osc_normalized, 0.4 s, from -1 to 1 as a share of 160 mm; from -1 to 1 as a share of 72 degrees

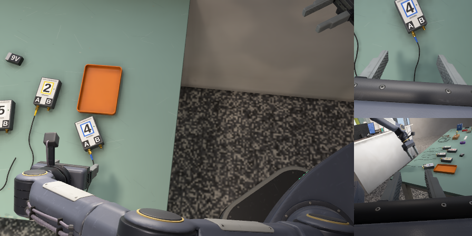R 435 -111 290, 12 99 -7, 99 -13 -10, 40. L 496 504 110, 32 -27 -91, -64 -77 0, 85. Camera 198 406 975, 29 -19 -94, -55 -83 0

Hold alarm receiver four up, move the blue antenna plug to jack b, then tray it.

[0.000, 0.000, 0.000, 0.000, 0.000, 0.000, 0.26, 0.102, -0.067, 0.001, 0.000, 0.001, 0.064, -0.23]
